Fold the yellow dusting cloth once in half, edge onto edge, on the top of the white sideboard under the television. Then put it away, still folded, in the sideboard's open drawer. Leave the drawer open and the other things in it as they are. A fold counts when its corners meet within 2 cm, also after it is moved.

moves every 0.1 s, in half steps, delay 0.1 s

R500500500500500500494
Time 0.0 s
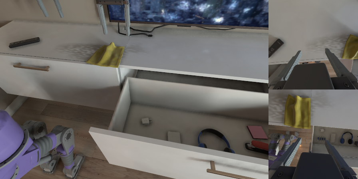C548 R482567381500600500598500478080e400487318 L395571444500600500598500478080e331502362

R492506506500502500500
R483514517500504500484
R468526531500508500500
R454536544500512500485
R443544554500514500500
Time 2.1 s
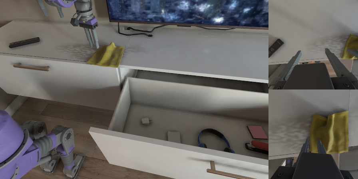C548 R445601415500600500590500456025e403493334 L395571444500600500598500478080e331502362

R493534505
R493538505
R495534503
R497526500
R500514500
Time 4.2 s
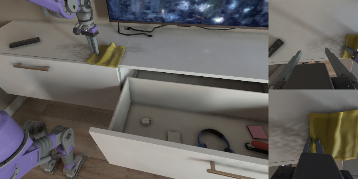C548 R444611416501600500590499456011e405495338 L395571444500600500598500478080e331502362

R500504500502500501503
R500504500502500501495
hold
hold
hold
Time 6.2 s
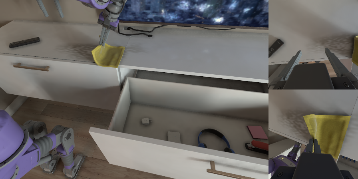C548 R459594409453588508586548485003e421501338 L395571444500600500598500478080e331502362

R548514494505498528500
R549522492503498527500
R549530492503500524500
R548538494503500521500
R536542495502500513500
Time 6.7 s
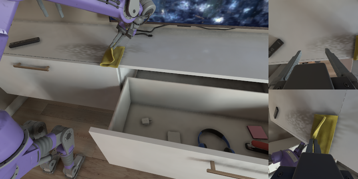C548 R472599407433574510573568489003e438517344 L395571444500600500598500478080e331502362

R525542495
R510526498
hold
hold
hold
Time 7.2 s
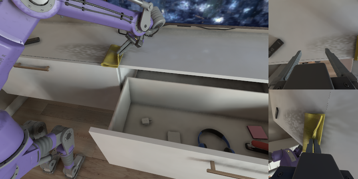C548 R476606406431571511570570489003e442521345 L395571444500600500598500478080e331502362

R500500500499500502515
hold
hold
hold
R503498500500504500500
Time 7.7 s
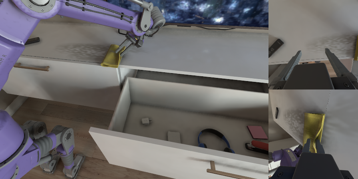C548 R476606406430571510570571489018e442522345 L395571444500600500598500478080e331502362

R507494498497508497500
R513488498492516493500
R520484499489524491500
R518482500488528490500
R515484505485530490500
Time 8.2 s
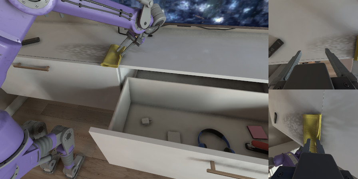C548 R480603406436575516571566475018e440517342 L395571444500600500598500478080e331502362

R505486512485532490504
R497488519485532490500
R493490520486530488507
R494490522486530488500
R493490523485532490500
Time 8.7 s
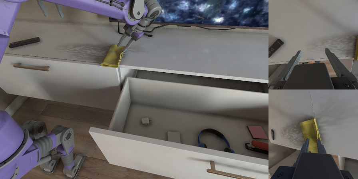C548 R480600409449583521565554447025e433509340 L395571444500600500598500478080e331502362

R492490522485532490500
R493490520486530488504
R493492518486530488500
R493494518485532490500
R491496519485532490500
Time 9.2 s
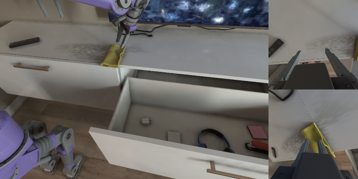C548 R478598415464591522551539423029e425504339 L395571444500600500598500478080e331502362

R491500519485530490500
R493502518486530488500
R494502516486532488500
R491502516485532490500
R491504516485532490500
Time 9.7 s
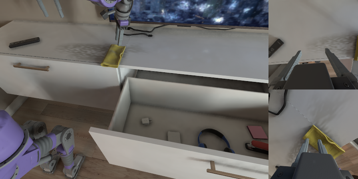C548 R476598420479596518529523407029e420502340 L395571444500600500598500478080e331502362

R491504516485530490500
R493504515486530488500
R491502513486532488500
R490502515485530490500
R490502515485530490500
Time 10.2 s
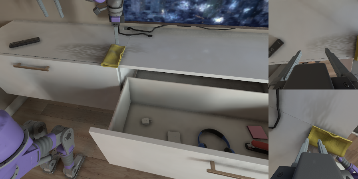C548 R474598424493599508502509400029e417502343 L395571444500600500598500478080e331502362

R494502513487526491500
R495502509491520492500
R496502505495512496500
hold
hold
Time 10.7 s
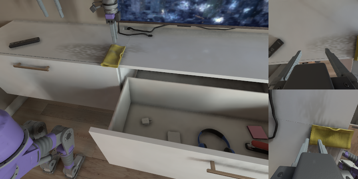C548 R472599426500600500484500401029e416503345 L395571444500600500598500478080e331502362

hold
R504512501500502500500
R507528501
R509542502500504500500
R509548502500504500500
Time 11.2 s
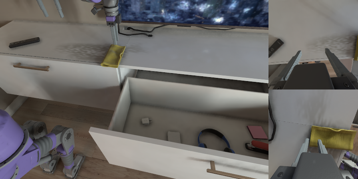C548 R473604427500600500483500402029e417505347 L395571444500600500598500478080e331502362

R506540502
R503530500
R500516500
hold
R500506500500500500491
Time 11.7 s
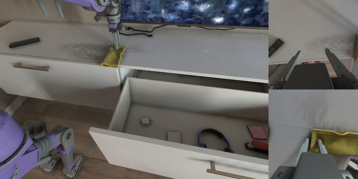C548 R474610427500600500482500402029e419508349 L394571444500600500598500478080e331502362

R500506500
hold
hold
R500506503500500500490
hold
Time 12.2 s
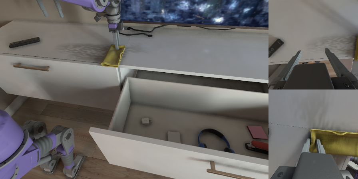C548 R474610426500600499482499402011e419508349 L395571444500600500598500478080e331502362

hold
hold
R500506503502500501495
R500506503502500501495
hold
hold
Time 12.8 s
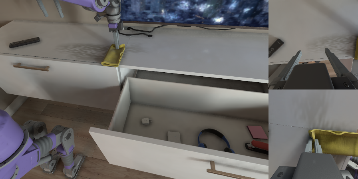C548 R474610426500600499482499402008e419508349 L395571444500600500598500478080e331502362

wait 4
R498488493501498498500
R496468480501496498500
R493444465501494498500
R491424455498490499500
R491414450498486499500
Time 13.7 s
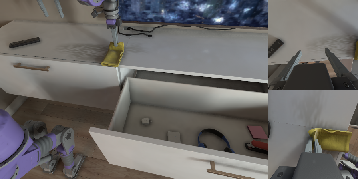C548 R473599420501600500486500401008e414501342 L395571444500600500598500478080e331502362

R491412450498480496500
R491410447498474496500
R490410444497470495500
R496412444497468495500
R504420443495466496500
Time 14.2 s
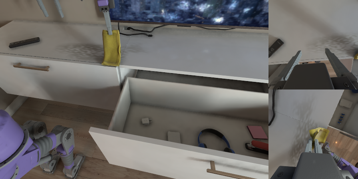C548 R470575406505600498510498401008e404490327 L395571444500600500598500478080e331502362

R521438442495464496500
R538458443497464495500
R556480445497464495500
R568494445495462493500
R576500446495462493500
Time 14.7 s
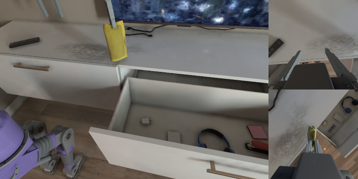C548 R482565390510599498543494410008e401487320 L395571444500600500598500478080e331502362

R577502448497464495500
R576502446497464495500
R576502446495464493500
R576502446495464493500
R577502448497464495500
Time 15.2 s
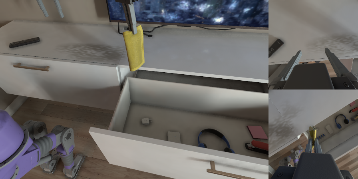C548 R502566376516599499570488429007e406488321 L395571444500600500598500478080e331502362

R574502448497462495500
R574502448497462492500
R576500446497464492500
R574500448497464495500
R573502449497464495500
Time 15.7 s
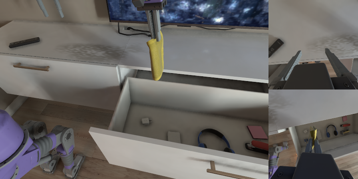C548 R522566362521598503589483457006e414490321 L395571444500600500598500478080e331502362

R569502451497466495500
R555500461497474495500
R539500473498482496500
R519500487500490497500
R505500497498496499490
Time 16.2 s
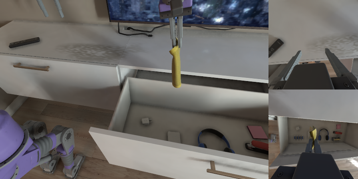C548 R535566353523597506595479477006e421493320 L395571444500600500598500478080e331502362

hold
hold
R500500500
hold
hold
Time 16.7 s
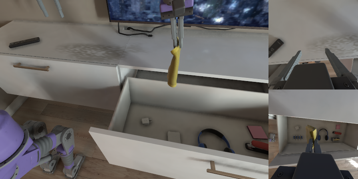C548 R535566353523597505595478477005e421493320 L395571444500600500598500478080e331502362

hold
hold
hold
hold
hold
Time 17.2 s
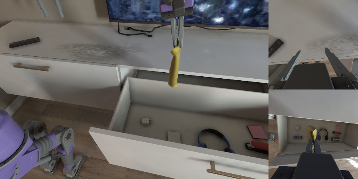C548 R535566353523597505595478477005e421493320 L395571444500600500598500478080e331502362

hold
hold
hold
hold
hold
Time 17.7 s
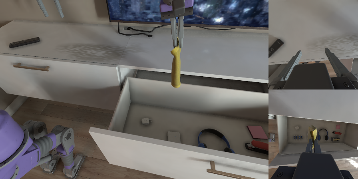C548 R535566353523597505595478477005e421493320 L395571444500600500598500478080e331502362

hold
hold
hold
hold
hold
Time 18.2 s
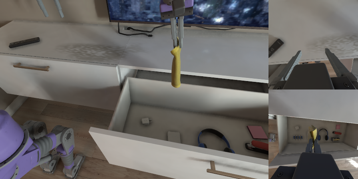C548 R535566353523597505595478477005e421493320 L395571444500600500598500478080e331502362

hold
R500508500e500508500 L500508500e500508500
R500524500e500522500 L500524500e500524500
R500536500e500536500 L500536500e500538500
R500534500e500536500 L500534500e500538500
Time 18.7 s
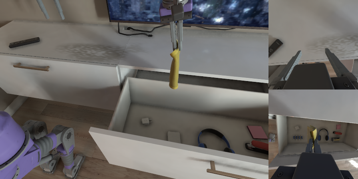C548 R535571353523597505595478477005e421497320 L395576444500600500598500478080e331506362

R500522500e500526500 L500522500e500528500
hold
hold
hold
hold
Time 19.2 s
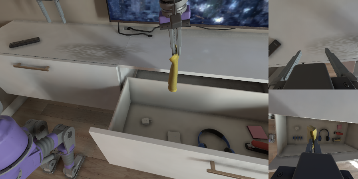C548 R535574353523597505595478477005e421500320 L395579444500600500598500478080e331510362

hold
hold
hold
R511516499500498497500
R523536498502498494500
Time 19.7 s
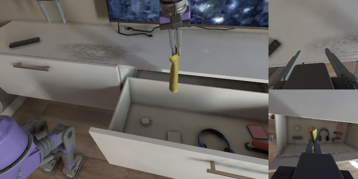C548 R536575353524597505595478477005e422501320 L395579444500600500598500478080e331510362

R539558497502500491500
R549574495502500489500
R556584496503500487500
R558586494503500487500
R559586493502500486500
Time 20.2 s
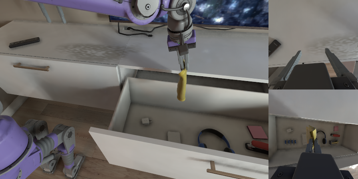C548 R549594352533594508592469477005e432506322 L395579444500600500598500478080e331510362

R559588496502500486500
R558588497503500487500
R556588496502500489500
R552590498501500490500
R548592502501500493500
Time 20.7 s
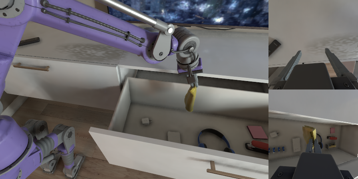C548 R564618350543590510588460476005e446519324 L395579444500600500598500478080e331510362

R543594505501500496500
R540596506
R537596509
R532596509
R515594510499500502500
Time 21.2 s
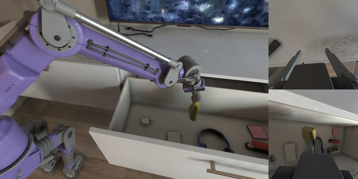C548 R574644352545589510588459476005e460539326 L395579444500600500598500478080e331510362

R495588509499500504500
R477578509499500507500
R467572508498500509500
R458568509496500510500
R454566510496500510500
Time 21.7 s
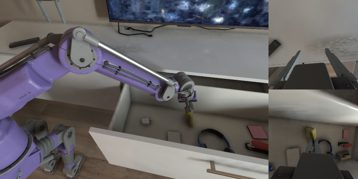C548 R569666355539592509590464476005e464552329 L395579444500600500598500478080e331510362

R451564511498500511500
R448562511498500511500
R447560512498500511500
R447558512496500510500
R448552511496500510500
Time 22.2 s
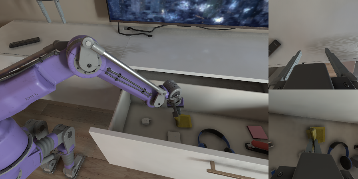C548 R555682358530595507593472477005e464559333 L395579444500600500598500478080e331510362

R447546512498498511500
R448538511498500511500
R448534511498500511500
R448532511498500511500
R451530511498500511500
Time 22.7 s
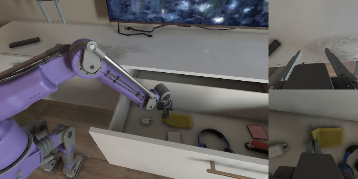C548 R541693361521598505595480478005e463562336 L395579444500600500598500478080e331510362

R457528510498500511500
R462524510498500509500
R478514504
R492504501500500503500
hold
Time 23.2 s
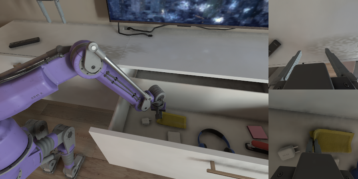C548 R533698362516599504596485478005e462565339 L395579444500600500598500478080e331510362

hold
R500500500500500500521
hold
hold
hold
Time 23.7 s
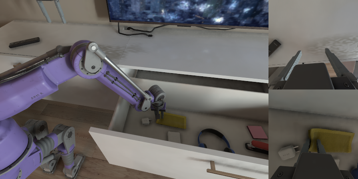C548 R533698362516599504596486478026e462565339 L395579444500600500598500478080e331510362

R500496500
R493482502
R486462501
R488436492501500498500
R496414483501500496500
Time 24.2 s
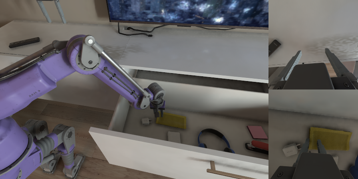C548 R531690362516599504596485478026e461556339 L395579444500600500598500478080e331510362

R505400476501500493500
R508396472501500493504
R507394474501500496500
R503394479501500496508
R497394482
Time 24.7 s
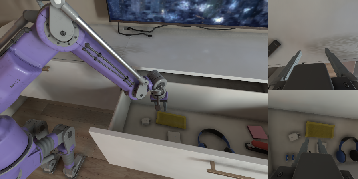C548 R532662356521598505595481478034e453533333 L395579444500600500598500478080e331510362

R495394485500500500505
R495394485
R493394486500500500505
R492392488
R492392488501500498504
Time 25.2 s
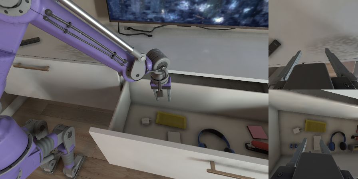C548 R531633352521598505595480478044e439514327 L395579444500600500598500478080e331510362

R492396488
R494404489
R495422490
R497446495
R498472496
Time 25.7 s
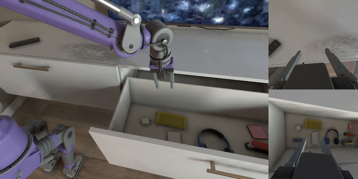C548 R529610349522597506595480477048e427504322 L395579444500600500598500478080e331510362

R501492498500500500503
R500500500
hold
hold
hold
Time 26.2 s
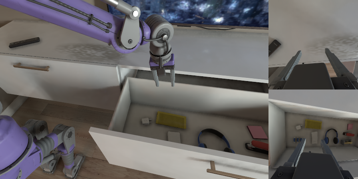C548 R529609349522597506595480477051e426504322 L395579444500600500598500478080e331510362

hold
hold
hold
hold
hold
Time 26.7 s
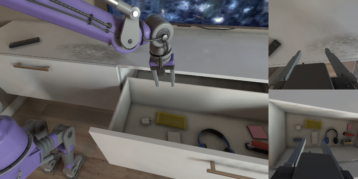C548 R529609349522597506595480477051e426504322 L395579444500600500598500478080e331510362

done
